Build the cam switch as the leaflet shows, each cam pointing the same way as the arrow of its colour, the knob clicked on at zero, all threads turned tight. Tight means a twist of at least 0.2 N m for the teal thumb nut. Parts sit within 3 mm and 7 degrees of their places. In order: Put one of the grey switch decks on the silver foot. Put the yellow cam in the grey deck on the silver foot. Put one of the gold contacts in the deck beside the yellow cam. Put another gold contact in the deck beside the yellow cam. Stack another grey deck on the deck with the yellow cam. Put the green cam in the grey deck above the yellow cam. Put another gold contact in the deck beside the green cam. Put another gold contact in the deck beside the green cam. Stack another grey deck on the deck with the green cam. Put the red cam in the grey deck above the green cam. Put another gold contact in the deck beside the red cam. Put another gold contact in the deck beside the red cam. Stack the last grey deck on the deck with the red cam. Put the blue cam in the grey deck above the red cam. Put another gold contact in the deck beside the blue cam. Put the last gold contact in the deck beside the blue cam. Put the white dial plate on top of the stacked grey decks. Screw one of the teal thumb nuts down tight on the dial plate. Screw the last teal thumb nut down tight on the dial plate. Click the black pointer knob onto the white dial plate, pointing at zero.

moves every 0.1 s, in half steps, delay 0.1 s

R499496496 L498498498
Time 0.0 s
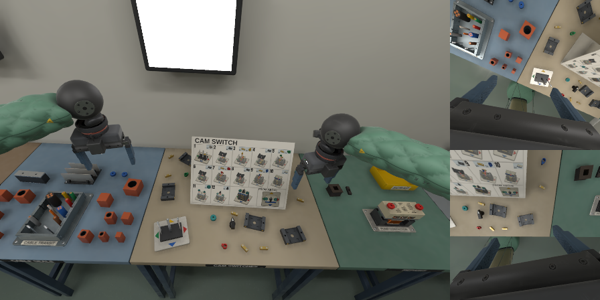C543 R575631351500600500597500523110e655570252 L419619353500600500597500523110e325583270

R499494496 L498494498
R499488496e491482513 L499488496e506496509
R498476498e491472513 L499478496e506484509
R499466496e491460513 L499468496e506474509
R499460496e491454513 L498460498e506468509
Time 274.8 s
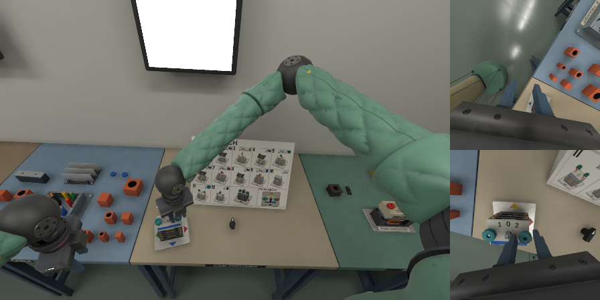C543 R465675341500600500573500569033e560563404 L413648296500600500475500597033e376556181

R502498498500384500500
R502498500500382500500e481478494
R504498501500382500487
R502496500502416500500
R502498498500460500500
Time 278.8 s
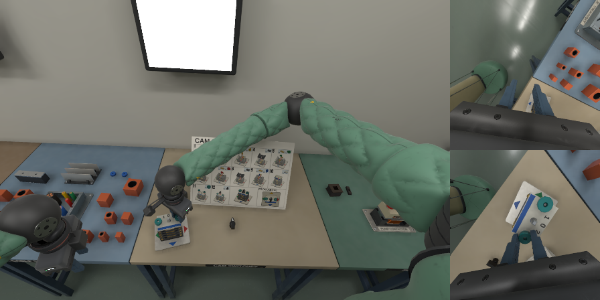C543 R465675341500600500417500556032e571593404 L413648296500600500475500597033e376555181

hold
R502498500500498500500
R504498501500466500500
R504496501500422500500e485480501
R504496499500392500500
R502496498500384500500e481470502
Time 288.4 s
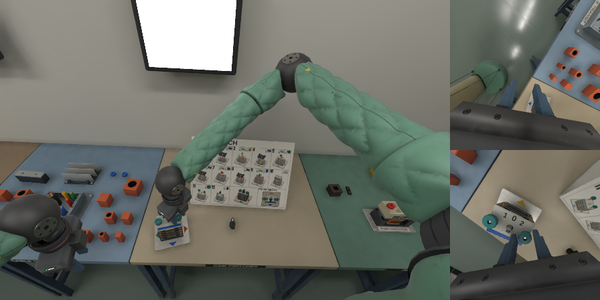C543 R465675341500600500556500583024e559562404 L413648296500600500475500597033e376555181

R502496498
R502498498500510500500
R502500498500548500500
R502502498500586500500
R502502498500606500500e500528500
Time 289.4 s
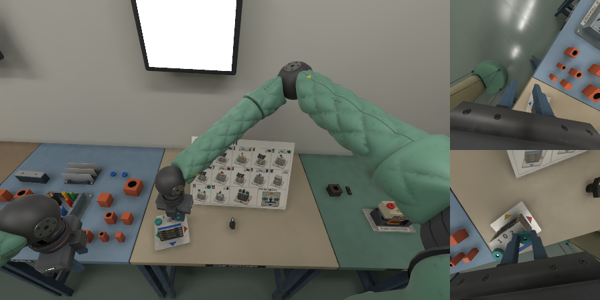C543 R465675341501600500595500468024e562570405 L413648296500600500475500597033e376556180

R502502498500608502500e506536499
R502502498500612502500
R502502498500614502500e506532499
R502502498500612502500
R502502498500612500500
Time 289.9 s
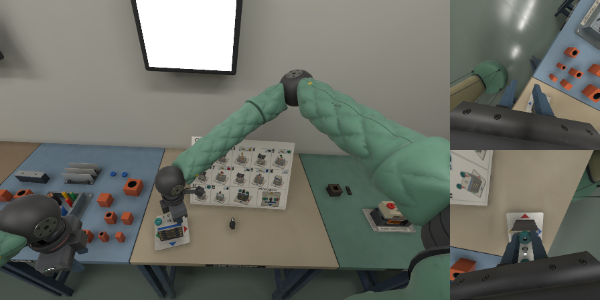C543 R465675341500600500527500404024e565576405 L413648296500600500475500597033e376555181

R502502498500612500500e503536496
R502502498500610500500
R502502498500606502500e503530496
R502502498500596502500
R502502498500584500500
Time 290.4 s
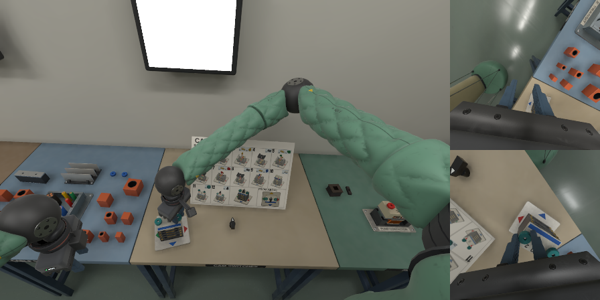C543 R465675341500600500439500421024e567583405 L413648296500600500475500597033e376556181

R502502498500578500500
R502502498500576500500e501524496
R502502498500576502500
R502502498500570502500
R502502498500544500500
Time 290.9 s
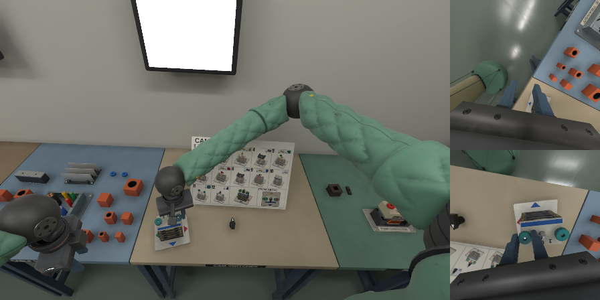C543 R465675341500600500404500473026e570588405 L413648296500600500475500597033e376555181

hold
hold
R502502498500502502510
R502502498500502502506
hold
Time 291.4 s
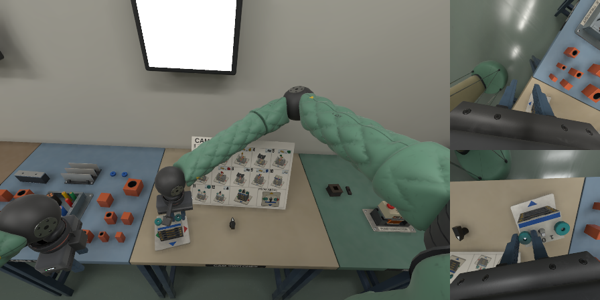C543 R465675341500600500402500481026e570589404 L413648296500600500475500597033e376555181

hold
hold
R504488501
R504476501
R504458501e495478503
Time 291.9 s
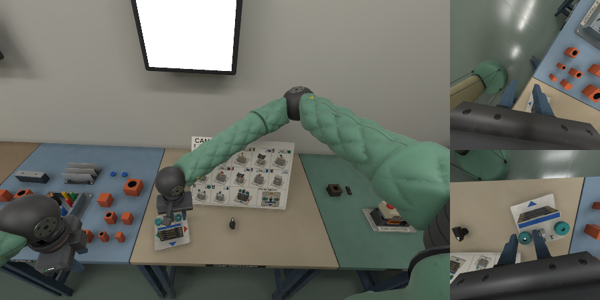C543 R465674341500600500402500481031e570588405 L413648296500600500475500597033e376555181

R506444499
R520452502500502500500
R540480504500504500500
R569510510500506500500
R597528513500508500497
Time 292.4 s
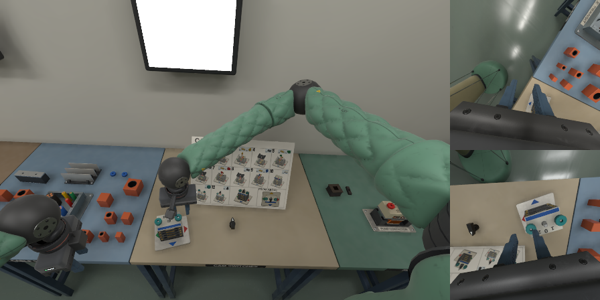C543 R473667342499600500401500484031e578584407 L413648296500600500475500597033e376555181

R617538517498510500500e598514507
R627542517498512500500e609512503
R625542517500512498500e610512499
R624542514500512498500e611514494
R611540514500510500500e604510490
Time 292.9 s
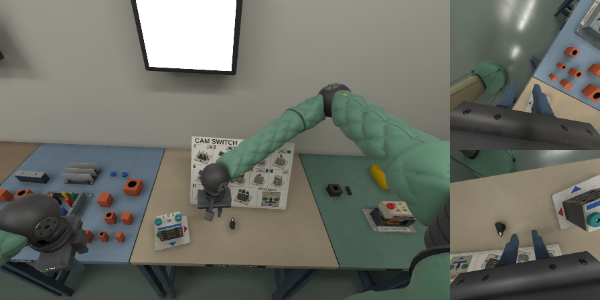C543 R504678346500600500400500494028e608587407 L413648296500600500475500597033e376555181

R587532511500508500500
R558528507500504500497
R528528502500502498497
R506520499500502498497
R500510498
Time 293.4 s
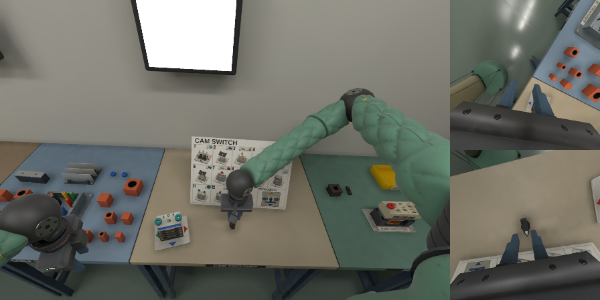C543 R517686348500600500400500498025e621589405 L413648296500600500475500597033e376556181

R500500498500500500500
hold
hold
hold
hold
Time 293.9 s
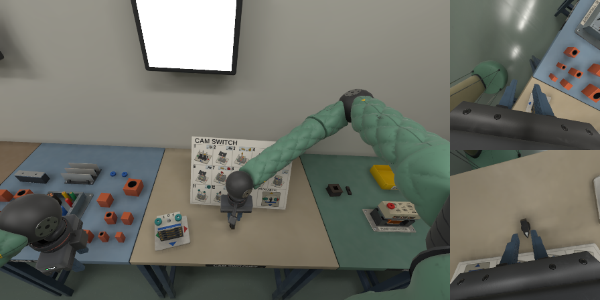C543 R517686348500600500400500498025e621589405 L413648296500600500475500597033e376556181

hold
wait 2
R498498498
R499498496
hold
hold
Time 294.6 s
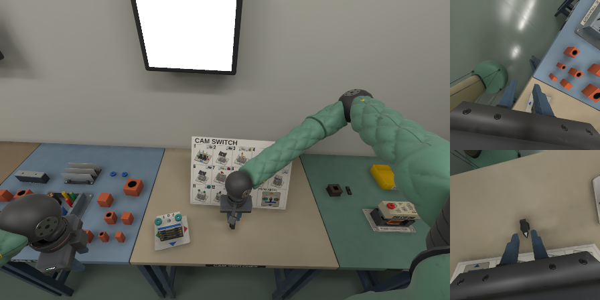C543 R516686348500600500400500498025e621590405 L413648296500600500475500597033e376556181

hold
R500506498
R498518498500498500500
R499532496
R501538496e480514500
R500534498e482512500
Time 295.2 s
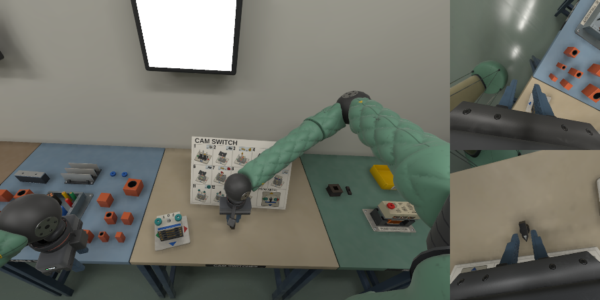C543 R516691347500600500400500497025e619592405 L413648296500600500475500597033e376556181

R500522498
hold
R502500498
hold
R502498498502500500475
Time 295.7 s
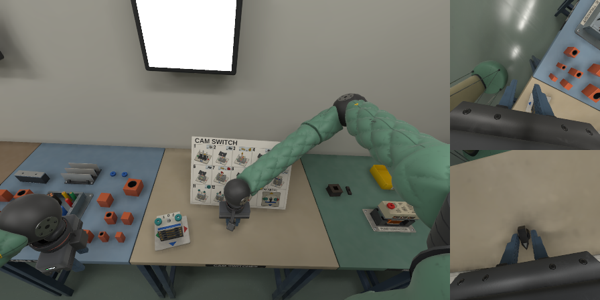C543 R516696348500600500400500497025e618594405 L413648296500600500475500597033e376555181

hold
hold
hold
hold
hold
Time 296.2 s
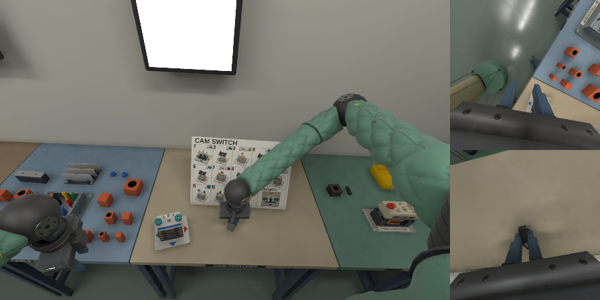C543 R516696347500600500400500497013e618594405 L413648296500600500475500597033e376555181

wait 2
R500486498
R496472497
R482456497500498500500
R463446493500496500500
R437436488500492500500e434478513
R413428485500490500500e406478512
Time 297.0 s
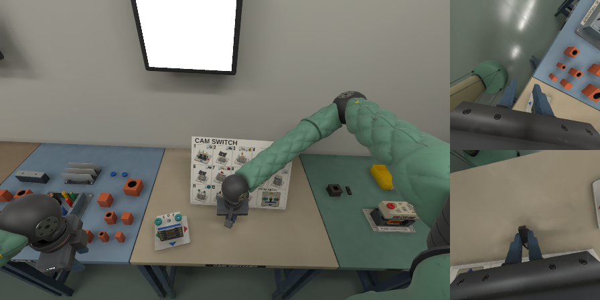C543 R510686347500600500400500495013e612590406 L413648296500600500475500597033e376556181

R403428483500490500500e398476510
R400426480500490500500e393478505
R398426482500488500500e390476501
R396434481500488500500e389478496
R392448481500488502500e388484490
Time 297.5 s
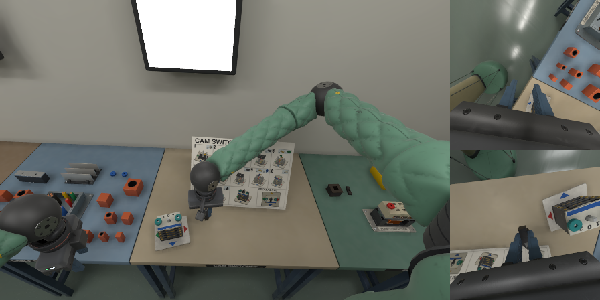C543 R485668343500600500401500485013e586583408 L413648296500600500475500597033e376555181

R390462480500488502500e383490483
R402480483500490500500
R417494486502490500500
R447506491
R472514497500496502500
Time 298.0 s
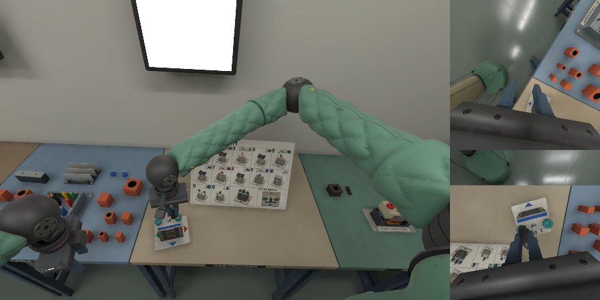C543 R459662339501600501403501476013e562582404 L413648296500600500475500597033e376555181

R492514500
R500508500500500502500
hold
R504502499
R502500498
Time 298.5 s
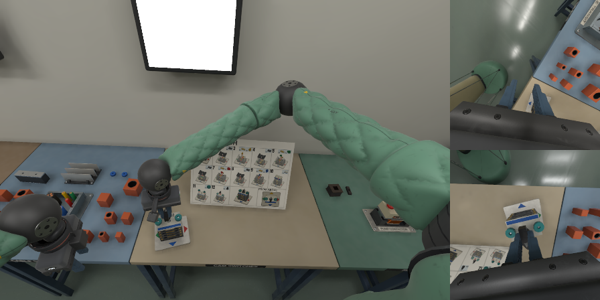C543 R456665338500600500403500475013e561584403 L413648296500600500475500597033e376555181

hold
hold
hold
hold
hold
R506498501
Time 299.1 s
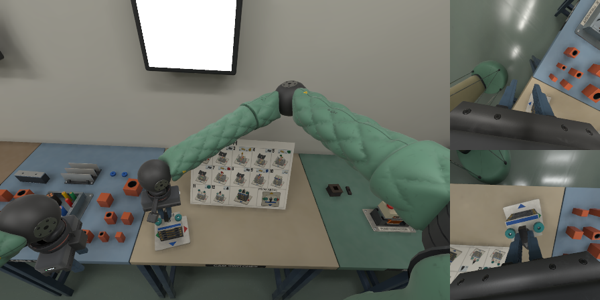C543 R456666338500600500403500475013e561584403 L413648296500600500475500597033e376555181

hold
hold
R504496499
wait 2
R502502500
R502508500
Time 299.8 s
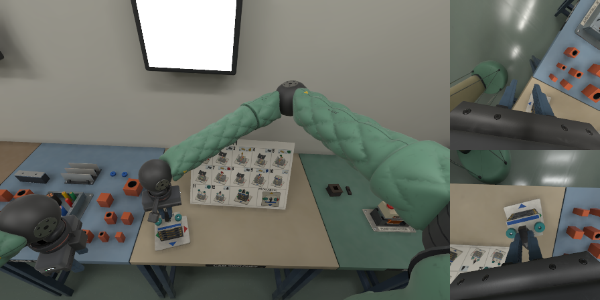C543 R457666338500600500403500475013e562584403 L413648296500600500475500597033e376555181

R504512501
R504512501
R504514501
R502514498
R502512498
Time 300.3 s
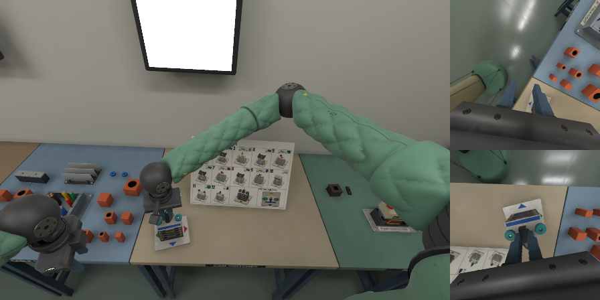C543 R457670339500600500403500475013e562586403 L413648296500600500475500597033e376555181

R502510500
hold
hold
R504508499
R504514501
R504522501
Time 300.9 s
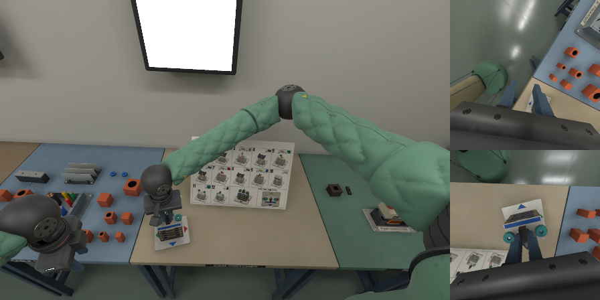C543 R457671339500600501403500475013e562587403 L413648296500600500475500597033e376555181

R504526501e489514494
R504528499
hold
hold
hold
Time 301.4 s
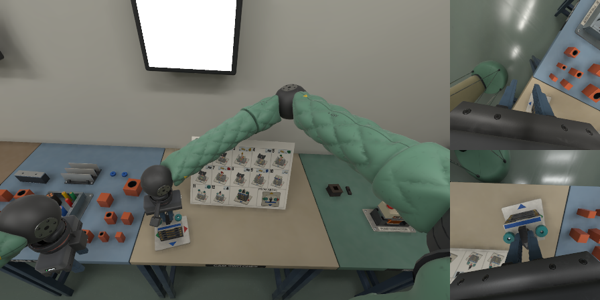C543 R457671339500600500403500475013e561587403 L413648296500600500475500597033e376556181

R504514499
R504504499
R504498499
R504494499
hold
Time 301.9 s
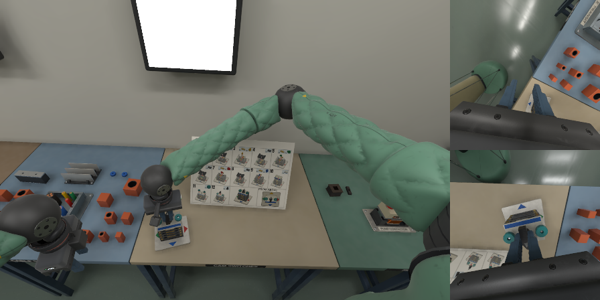C543 R457671339500600500403500475013e562587403 L413648296500600500475500597033e376556181

hold
hold
hold
R502494498500500500510
R502494498500500500507
hold
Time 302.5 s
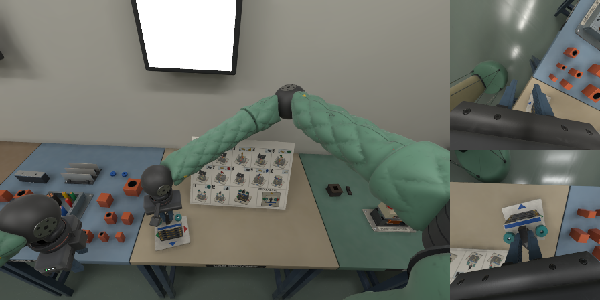C543 R457671339500600501403500475021e561586403 L413648296500600500475500597033e376555181

R504496501
hold
R504488501
R502476500
R502454500
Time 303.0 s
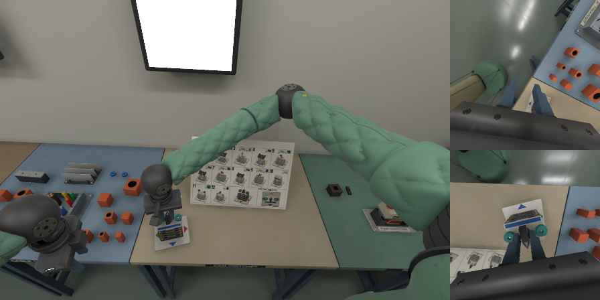C543 R457669339500600501403500475020e562585403 L413648296500600500475500597033e376555181

R506440501500500500509
R523432509e516464509
R541434520500500500525
R562438535
R577448542500500500511
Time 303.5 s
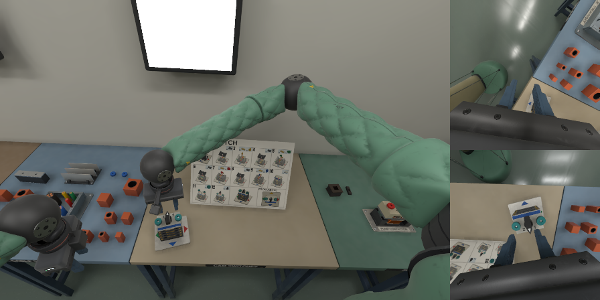C543 R462655341500600501403500475045e571576406 L413648296500600500475500597033e376555181

R579454542
R568462536500500500504e573476512
R546472525
R527482516
R513490505
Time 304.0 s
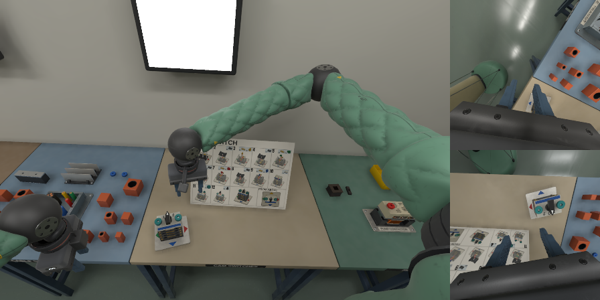C543 R478645350499600501403499475060e588571409 L413648296500600500475500597033e376556180

hold
hold
hold
hold
hold
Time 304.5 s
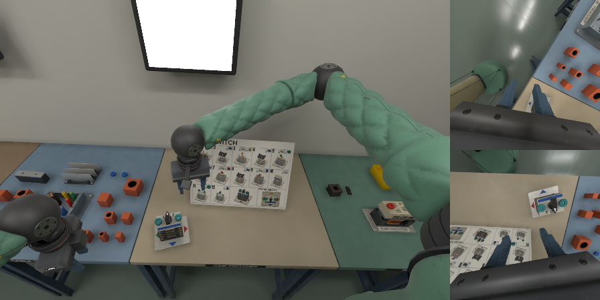C543 R478645351500600501403500475060e589571409 L413648296500600500475500597033e376556181

hold
hold
hold
hold
hold
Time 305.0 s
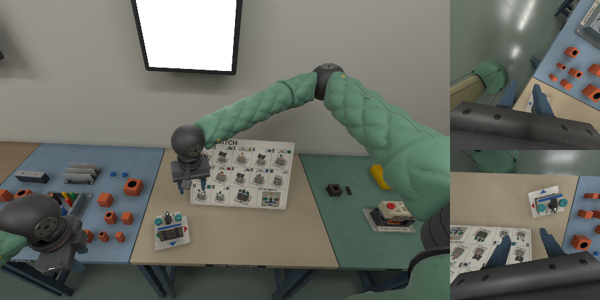C543 R478645351500600501403500475060e589571409 L413648296500600500475500597033e376556181

hold
hold
hold
hold
hold
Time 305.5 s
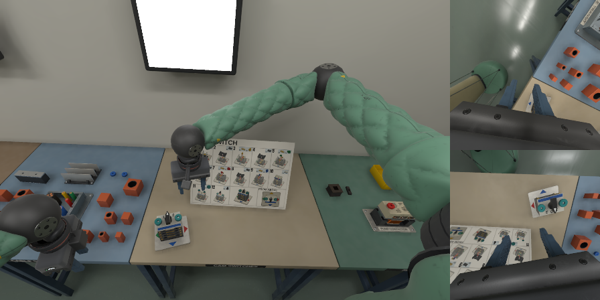C543 R478645351500600501403500475060e589571409 L413648296500600500475500597033e376556180

done
